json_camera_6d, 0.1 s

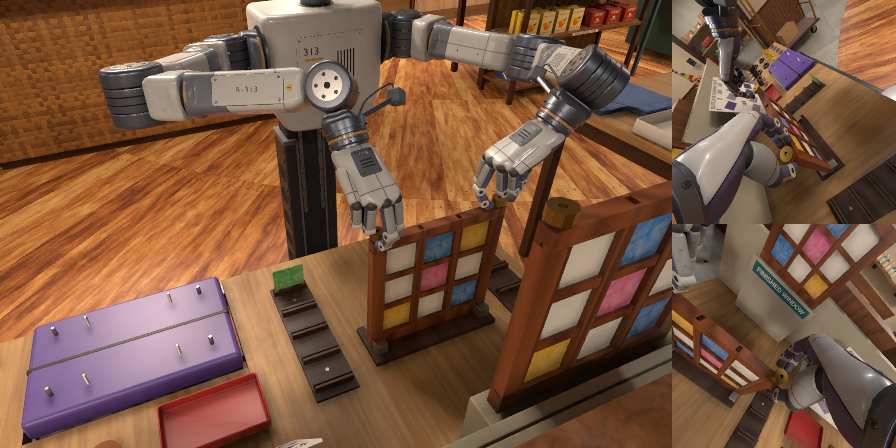R 62 12 718, 2 79 61, 49 52 -70, 30, tips 15 25 124, 24 69 126, 6 69 125, -10 41 65, -22 40 57. L 274 -45 786, 3 80 60, 96 -19 19, 30, tips 15 -24 124, 24 -69 126, 6 -69 126, -10 -41 59, -22 -41 52. Base. Camera 719, -3 -80 -60
{"right": {"position": [0.062, 0.012, 0.718], "rotation": [0.871, -0.309, 0.383, 0.492, 0.522, -0.697], "gripper": 0.030, "thumb": [0.015, 0.025, 0.124], "index": [0.024, 0.069, 0.126], "middle": [0.006, 0.069, 0.125], "ring": [-0.010, 0.041, 0.065], "little": [-0.022, 0.040, 0.057]}, "left": {"position": [0.274, -0.045, 0.786], "rotation": [-0.266, -0.573, 0.775, 0.963, -0.185, 0.193], "gripper": 0.030, "thumb": [0.015, -0.024, 0.124], "index": [0.024, -0.069, 0.126], "middle": [0.006, -0.069, 0.126], "ring": [-0.010, -0.041, 0.059], "little": [-0.022, -0.041, 0.052]}, "base": [0.000, 0.000, 0.000]}

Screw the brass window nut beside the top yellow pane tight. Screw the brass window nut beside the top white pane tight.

{"right": {"position": [0.063, 0.011, 0.718], "rotation": [0.552, -0.513, 0.657, 0.833, 0.319, -0.452], "gripper": 0.030, "thumb": [0.015, 0.025, 0.124], "index": [0.024, 0.070, 0.126], "middle": [0.006, 0.070, 0.125], "ring": [-0.010, 0.040, 0.066], "little": [-0.022, 0.040, 0.059]}, "left": {"position": [0.275, -0.046, 0.786], "rotation": [-0.706, -0.410, 0.578, 0.708, -0.445, 0.549], "gripper": 0.031, "thumb": [0.014, -0.024, 0.124], "index": [0.024, -0.069, 0.126], "middle": [0.006, -0.069, 0.125], "ring": [-0.010, -0.041, 0.064], "little": [-0.021, -0.039, 0.058]}, "base": [0.000, 0.000, 0.000]}
